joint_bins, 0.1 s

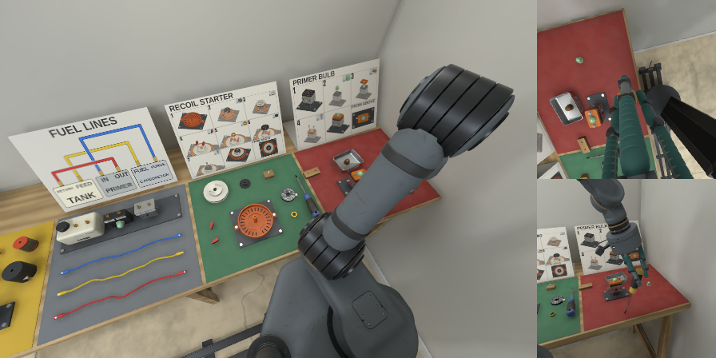R joints -47 76 21 117 -26 29 1, 507 -116 157, 21 -26 -94, -38 -91 17, 40. Torso joints 831. Camera 5 192 772, 51 18 -84, 33 -94 0

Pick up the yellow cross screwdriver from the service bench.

137 121 129 123 136 143 112 79 128
